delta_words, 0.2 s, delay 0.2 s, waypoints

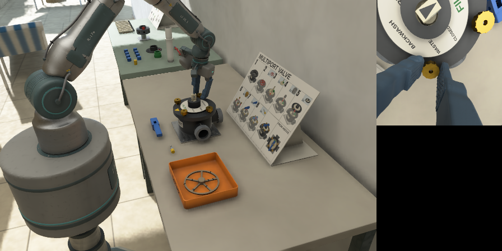R 6 620 1251, -12 99 10, -79 -15 59, 27. Base. Camera 749, -3 53 85, 100 5 0

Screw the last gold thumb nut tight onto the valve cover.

R right 2 away 2 cw 6 close 27 B500500499
